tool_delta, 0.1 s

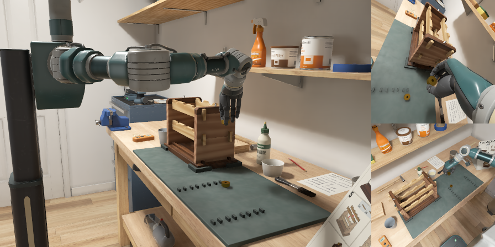R 139 207 1042, 1 100 -1, 0 1 100, 22, tips 15 30 124, 21 69 124, 4 66 126, -13 62 122, -28 65 109. Base. Camera 448, 0 21 98, 100 -1 0

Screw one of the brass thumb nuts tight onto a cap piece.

R505550472499500486485t500513496i500495499m501491497r500501500l500500500 B500500500
